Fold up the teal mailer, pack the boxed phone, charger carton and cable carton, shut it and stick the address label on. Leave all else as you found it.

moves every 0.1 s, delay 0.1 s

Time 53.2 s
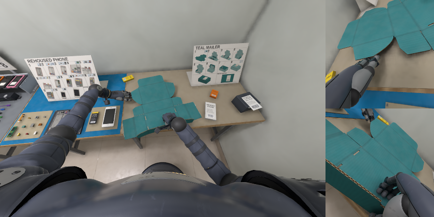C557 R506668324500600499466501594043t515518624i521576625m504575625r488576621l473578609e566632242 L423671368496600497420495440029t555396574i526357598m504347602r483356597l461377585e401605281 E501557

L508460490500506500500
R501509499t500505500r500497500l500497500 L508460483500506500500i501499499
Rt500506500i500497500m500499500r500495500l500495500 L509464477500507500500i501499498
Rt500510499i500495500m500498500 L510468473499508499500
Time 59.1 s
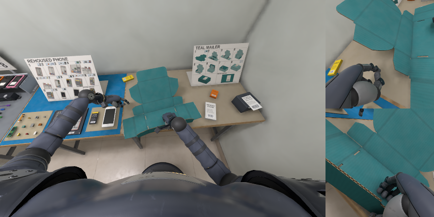C557 R506668324500600499466501594042t515519624i521577625m504574625r488571621l473573609e566632242 L428657348512598487446496416000t533422595i529390621m505459564r490462559l478463555e386606259 E501557

L517506498496482496500
L517507498496483496500
Rt501507499i500496500 L516508497496485496500
L514511494497489497500
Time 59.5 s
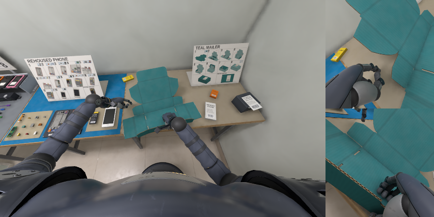C557 R506668324500600499466501594042t515519624i521577625m504574624r488571621l473573609e566632242 L435660347521597486467494406000t533422595i529390621m505459564r490462559l478463555e390610256 E501557

L512515489499493499500
L509517484499497500500
L507515481
L505506480500500500500
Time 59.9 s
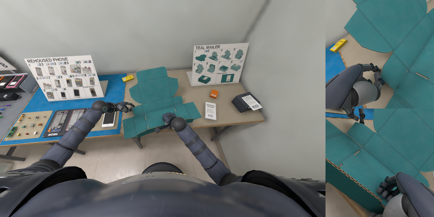C557 R506668324500600499466501594042t515519624i521577625m504574624r488571621l473573609e566632242 L441666342526596486481491402000t533422595i529390621m505459564r490462559l478463555e393614251 E501557

L502495478
L505487479500501501500
L509485481500503502500
L515485484500504504500
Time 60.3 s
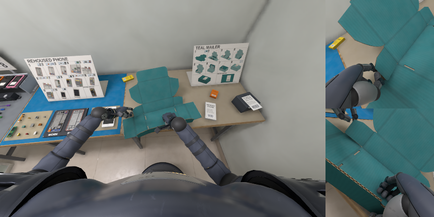C557 R506668324500600499466501594042t515519624i521577625m504574624r488571621l473573609e567632242 L443664332525596487481492402000t533422595i529390621m505459564r490462559l478463555e390613243 E501557

L519486486501504506500
L522488490502505507500
Rm500500501 L525491495502506507500
L526494500503507508500i501501501
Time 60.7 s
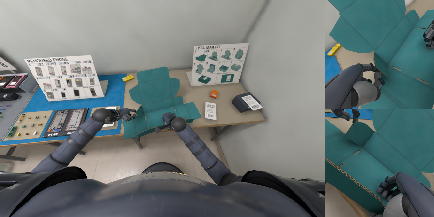C557 R506668324500600499466501594042t515519624i521577625m504574624r488571621l473573609e566632242 L451658325517598487476492403000t533422595i528390621m505459564r490462559l478463555e391614242 E501557

L526497504504508510500
R501510498 L524502509505509509500
L522505514505510507500i501500500
L518509519503511505500
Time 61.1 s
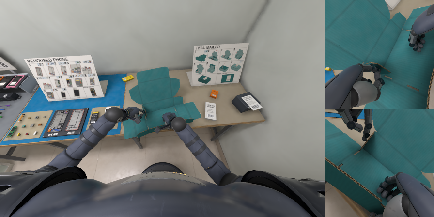C557 R506668324500600499466501594042t515519624i521577625m504574625r488571621l473573609e566632242 L460657326504600491467493406000t533422595i528391622m505459564r490462559l478463555e398618249 E501557

Rt500506499 L515510523500510502500
L511510522498507501500i501498499
L507509517498504500500
R502509498 L502504512i500498499
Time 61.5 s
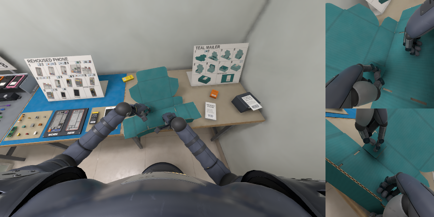C557 R506668324500600499466501594042t515519624i521577625m504574625r488571621l473573609e566632242 L468661335496600494453493412000t533422595i529392622m505459564r490462559l478463555e404619259 E501557

L499495508i500498499
L495484509
L491474511
L489466513
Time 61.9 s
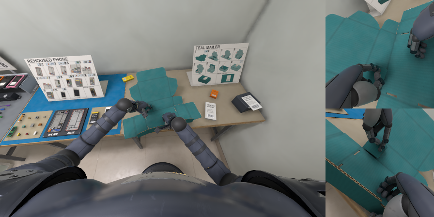C557 R506668324500600499466501594042t515519624i521577625m504574625r488571621l473573609e566632242 L468660339496600493452492413000t533422595i529390621m505459564r490462559l478463555e405618263 E501557

L487463513i499499500
L490471510i499500500
L496488505
L499498502i500501500
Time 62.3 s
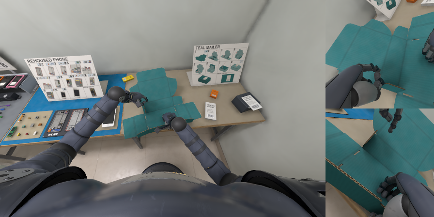C557 R506668324500600499466501594042t515519624i521577625m504574625r488571621l473573609e566632242 L463645344496600493452492413000t533422595i529389621m505459564r490462559l478463555e401614268 E501557

hold
hold
L500501497
L498502479502501499500
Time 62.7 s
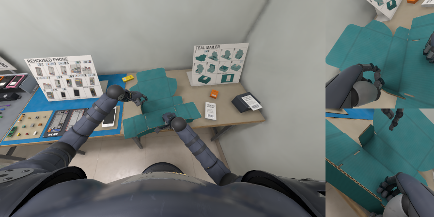C557 R506668324500600499466501594042t515519624i521577625m504574625r488571621l473573609e566632242 L462643344496600493452492413000t533422595i529390621m505459564r490462559l478463555e401614269 E501557

L495504459504502498500
L493504448504502497500
L493503447504502497500
Rt501507499 L494504449504503498500
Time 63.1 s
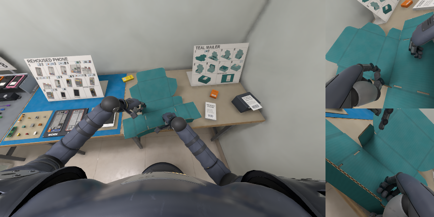C557 R506668324500600499466501594042t515519624i521577625m504574625r488571621l473573609e566632242 L460644329499600498450498413000t533422595i529390621m505459564r490462559l478463555e393613255 E501557

L494505450504502498500
L494505449504502497500
L495507450504502497500
L496515453504502497500
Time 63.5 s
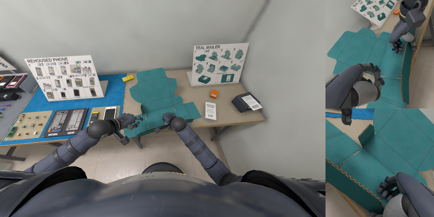C557 R506668324500600499466501594042t515519624i521577625m504574625r488571621l473573609e566632242 L458645309502600504448505415000t533422595i529390621m505459564r490462559l478463555e382605232 E501557

L497524458503501498500
L497531469503500498500
L498534480503500498500
L498534491502500498500
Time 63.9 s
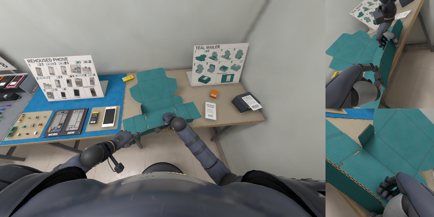C557 R506668325500600499466501594042t515519624i521577625m504574625r488571621l473573609e567632242 L457653290507599510446512417000t533422595i529390621m505459564r490462559l478463555e380597212 E501557

L498532501501500499500
L496526509501500499500
L493518515
L489509521
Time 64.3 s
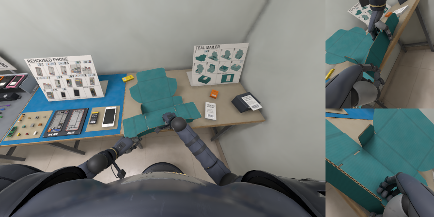C557 R506668324500600499466501594042t515519624i521577625m504574625r488571621l473573609e566632242 L456667287509599514446516417000t533422595i529390621m505459564r490462559l478463555e383599208 E501557

L487502526500502500500
L491499531500504500500
L497498534500506500500
L503497535498510501500i499500500
